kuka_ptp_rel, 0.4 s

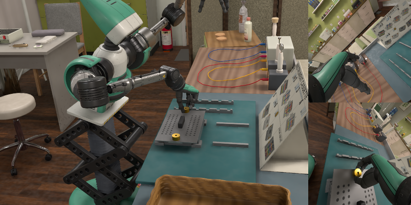R joints 128 54 -109 124 102 -46 -2, 444 -53 71, 1 -1 -100, 37 93 0, 22, tips 16 28 124, 25 66 125, 6 64 125, -10 41 58, -22 41 52. L joints 140 55 -68 90 89 -111 35, 479 280 410, 0 0 -100, -100 0 0, 96, tips 15 12 123, 21 -106 124, 4 -106 125, -13 -107 122, -28 -104 102. Torso joints 147. Base. Camera 893 -1366 765, -37 82 -43, 92 38 -8

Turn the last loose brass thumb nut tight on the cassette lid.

R: PTP_REL {A1 2.77, A2 -4.88, A3 0.03, A4 8.43, A5 -27.98, A6 -14.55, A7 59.58}
R: GRIP(6.8)
R: SET_ring({ring_x 0.1, ring_y 1.0, ring_z -1.4})
R: SET_little({little_x -0.6, little_y 1.6, little_z -1.4})
L: PTP_REL {A1 -0.01, A2 0.02, A3 0.01, A4 0.07, A5 0.01, A6 -0.01, A7 0.05}
